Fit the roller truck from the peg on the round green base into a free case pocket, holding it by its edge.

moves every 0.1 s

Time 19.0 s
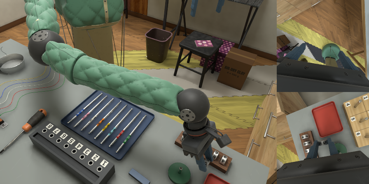C545 R551651329532591474437500423031e422599407 L567597466500600500406500465110e625559576

R500490520506498508500
R502490532509497511500
R502495537510497513500
R502498536510497512500
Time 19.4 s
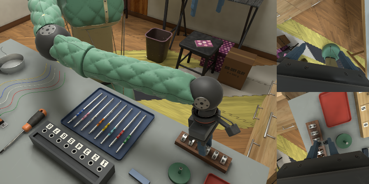C545 R553649342517598486440499420031e428595408 L567597466500600500406500465110e625559576

R501500529508498510500
R500502519506498507500
R499502512504499504500
hold
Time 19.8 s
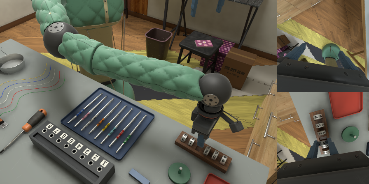C545 R553651350509599494442500419031e434594411 L567597466500600500406500465110e625559576

hold
hold
R499502502499500500500
R499506502
R499509502
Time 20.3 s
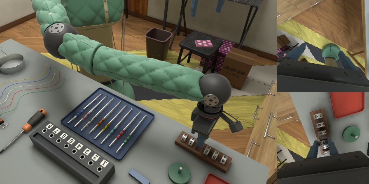C545 R553652350509599493442500419031e434595411 L567597466500600500406500465110e625559576

R499509501500500499500
R499509501
R499507500
R499504501
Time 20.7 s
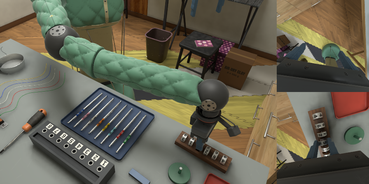C545 R553657350509599494442500419031e434598411 L567597466500600500406500465110e625559576

R499502501
R499502500498500498500
R500501500497500496500
R498501500495500493500
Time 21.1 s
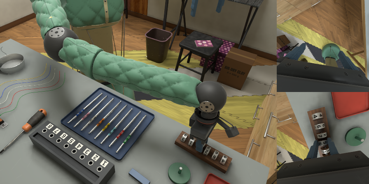C545 R554658349512599491442500419031e432599411 L567597466500600500406500465110e625559576

R498500501493500490500
R497501501491500488500
R497501502491500487500e476520495
R498501503492500488500
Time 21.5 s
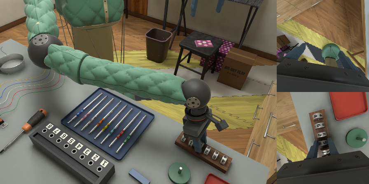C545 R553660350528594480441500419031e419604406 L567596466500600500406500465110e625559576

R498500503493500490500
hold
R499499501499500498500
L499499501
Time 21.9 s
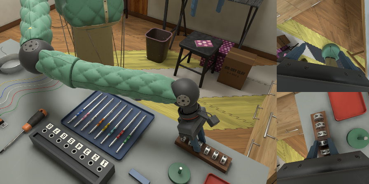C545 R553660350536590474441500419031e412607405 L567596466500600500406500465110e625559576

hold
R499499501500500500513
hold
hold
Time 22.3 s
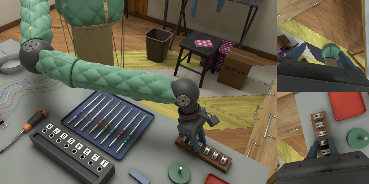C545 R553660350536590474441500419042e412607405 L567597466500600500406500465110e625560576

hold
R499497501 L498498500
R498491500
R498482500500500500540
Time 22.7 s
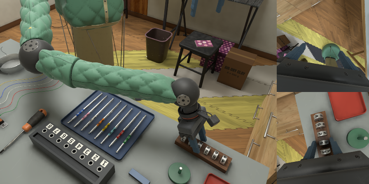C545 R553659350536590474441500419044e412607405 L567597466500600500406500465110e625559576

R497466502500500500540
R495454504500500500540
R492447505500500500526
R491450506
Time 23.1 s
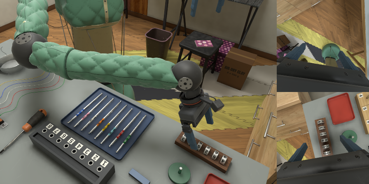C545 R551642351536590474441500419110e410599403 L567597466500600500406500465110e625559576

R492458506
R494470505
R496483503
L499498501
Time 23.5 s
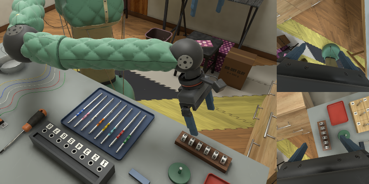C545 R549629353536590474441500419110e407592401 L567597466500600500406500465110e625559576

hold
hold
hold
hold
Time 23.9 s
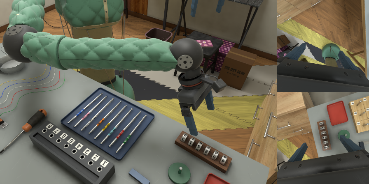C545 R549629353536590474441500419110e407592401 L567597466500600500406500465110e625559576

hold
hold
hold
hold
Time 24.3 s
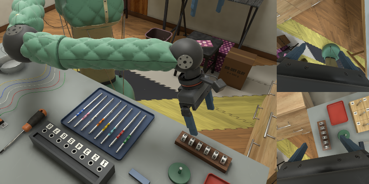C545 R549629353536590474441500419110e407592401 L567596466500600500406500465110e625559576

done
